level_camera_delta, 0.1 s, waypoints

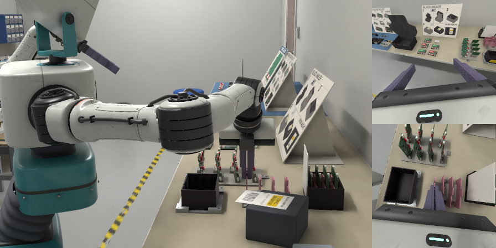R 146 390 1122, 6 88 47, 99 0 -13, 2. L -253 159 1570, 76 61 20, 26 0 -97, 128. Base. Camera 474, -1 22 97, 100 2 0

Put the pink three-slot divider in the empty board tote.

R495470500500498500498 L501499500 B500500500
